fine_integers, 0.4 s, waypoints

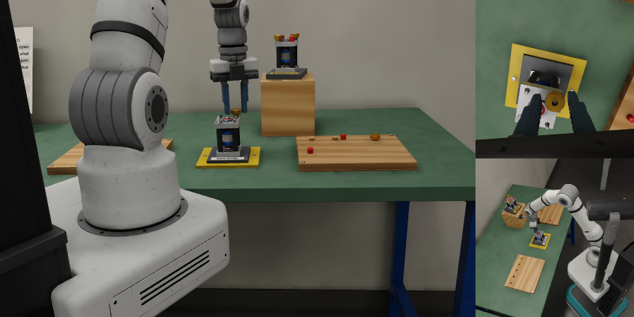R 535 185 124, 1 1 -100, 79 -61 0, 33. Base. Camera -334 -542 383, 72 61 -33, 63 -78 -4
53471,18481,12355,-28164,-13852,-145,3251,0,0,0

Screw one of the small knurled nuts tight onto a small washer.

53505,18454,12335,-26161,-17255,-131,3251,15,2,1
